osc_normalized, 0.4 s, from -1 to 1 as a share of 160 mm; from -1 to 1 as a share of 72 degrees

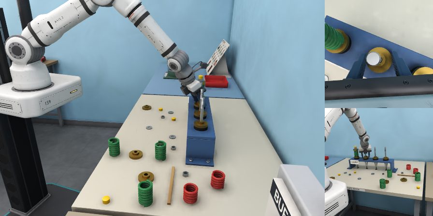R 738 265 129, 39 34 -86, 66 -75 0, 51. Base. Camera 928 -724 507, -32 87 -38, 94 35 1

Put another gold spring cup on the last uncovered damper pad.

[-0.002, 0.004, -0.007, 0.000, 0.000, 0.000, -0.17, 0.000, 0.000, 0.000]
